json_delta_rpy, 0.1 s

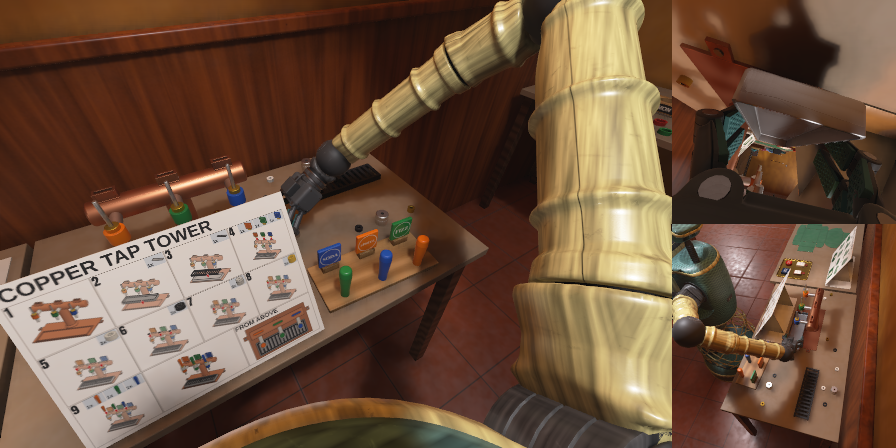R 686 -98 795, -11 80 -58, -99 -13 0, 89. Base. Camera 126 -34 1322, 66 -29 -69, -40 -92 0

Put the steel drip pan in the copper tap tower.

{"arm": {"position": {"x": -3.1, "y": 17.9, "z": -4.3}, "grip": 0.68}}
